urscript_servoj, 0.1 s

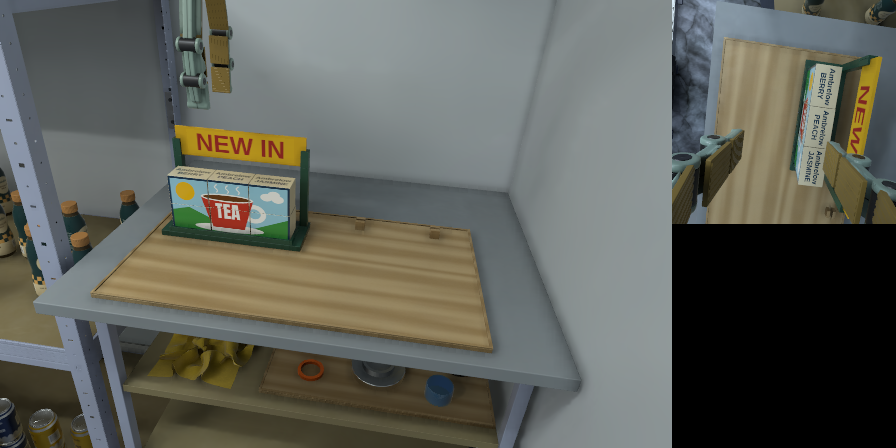R joints -1 34 84 0 62 91, 872 17 329, 2 0 -100, 100 0 2, 90. Torso joints 151. Camera 116 -294 520, 87 11 -48, 15 -99 5
servoj([-0.0203, 0.5889, 1.4616, -0.0004, 1.0735, 1.5877])
rq_move(125)
set_torso([0.151])

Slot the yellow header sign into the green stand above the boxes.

servoj([-0.0202, 0.5863, 1.4655, 0.0004, 1.0904, 1.5874])
